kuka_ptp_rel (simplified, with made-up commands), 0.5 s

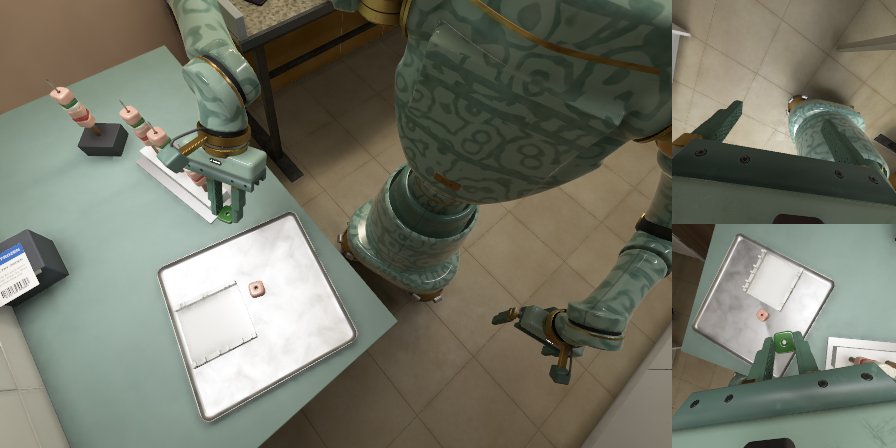R joints 100 72 -89 127 95 -84 -110, 494 -291 932, 43 9 -90, 21 -98 0, 27. L joints -9 33 -4 124 71 -120 62, 305 323 674, 0 0 -100, 0 -100 0, 110. Torso joints 248. Base. Camera 606 -28 1413, -37 -19 -91, -54 84 5

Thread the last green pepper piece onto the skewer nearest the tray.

R: PTP_REL {A1 4.63, A2 16.87, A3 4.64, A4 7.50, A5 9.82, A6 -10.11, A7 7.29}
R: GRIP(22.5)
